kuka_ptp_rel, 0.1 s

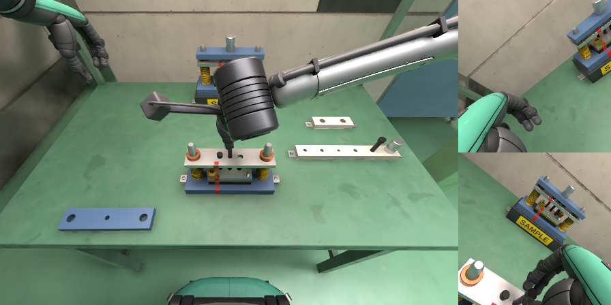R joints 120 28 -106 130 61 -82 107, 410 0 161, 7 2 -100, 100 -1 6, 7, tips 15 34 124, 24 55 126, 6 58 125, -10 43 56, -22 42 51. L joints 100 71 -72 112 -106 81 -139, 521 283 262, -1 0 -100, -100 0 1, 44, tips 15 -17 124, 24 -76 125, 6 -76 125, -10 -40 66, -21 -39 60. Torso joints 240. Base. Head 0 44. Camera 137 0 465, 62 0 -78, 0 -100 0

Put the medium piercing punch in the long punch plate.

R: PTP_REL {A1 -0.23, A2 -0.10, A3 -0.21, A4 0.05, A5 -0.36, A6 0.02, A7 0.25}
R: GRIP(0.0)
L: GRIP(43.8)
